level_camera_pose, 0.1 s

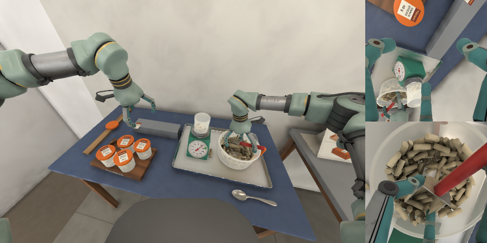R 296 479 410, 29 96 -4, -51 11 -85, 89, tips 0 -11 147, 68 41 144, -54 42 145. L -178 299 405, 5 96 26, -73 -14 67, 96, tips 0 56 147, 49 -28 147, -48 -28 147. Base. Head 0 40. Camera 1369, 0 65 76, 100 0 0
R574620353529596496449511415089t500500500i500500500m500500500 L455575351505596526427486567096t500500500i500500500m500500500 B500500500 E500500

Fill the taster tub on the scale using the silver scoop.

R576615351513599509447515417074t500522486i498490502m505479502 L456575351505596526427486567097
